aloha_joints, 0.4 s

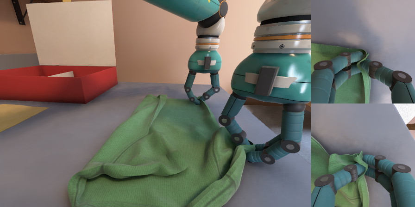R joints 127 58 -110 126 -88 59 38, 387 -113 814, 0 0 -100, -61 -80 0, 0, tips 0 -4 141, 12 7 144, -12 8 144. L joints 117 12 -91 38 -77 79 -41, 606 -69 815, 1 0 -100, 0 -100 0, 0, tips 0 4 140, 12 -8 143, -12 -7 143. Torso joints 400. Base. Head 8 22. Camera 189 13 965, 92 13 -37, 14 -99 0
[2.035, 0.207, -1.592, 0.658, -1.346, 1.377, -0.713, 0.00, 0.000, 0.004, 0.140, 0.012, -0.008, 0.143, -0.012, -0.007, 0.143, 2.214, 1.004, -1.925, 2.195, -1.542, 1.032, 0.657, 0.00, 0.000, -0.004, 0.141, 0.012, 0.007, 0.144, -0.012, 0.008, 0.144, 0.400, 0.000, 0.000, 0.000, 0.138, 0.384]

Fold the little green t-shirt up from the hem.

[2.030, 0.208, -1.594, 0.653, -1.347, 1.377, -0.719, 0.00, 0.000, -0.009, 0.135, 0.012, 0.003, 0.139, -0.012, 0.004, 0.139, 2.210, 0.999, -1.924, 2.187, -1.542, 1.031, 0.656, 0.00, 0.000, 0.008, 0.134, 0.012, -0.006, 0.138, -0.012, -0.006, 0.138, 0.400, 0.000, 0.000, 0.000, 0.139, 0.384]
